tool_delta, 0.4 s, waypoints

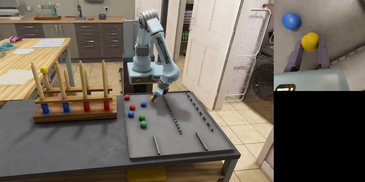R 114 571 938, -42 90 14, 31 0 95, 33. Base. Camera 1478, 1 49 87, 100 -1 0

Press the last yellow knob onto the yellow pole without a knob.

R644475444501500498467 B500500500
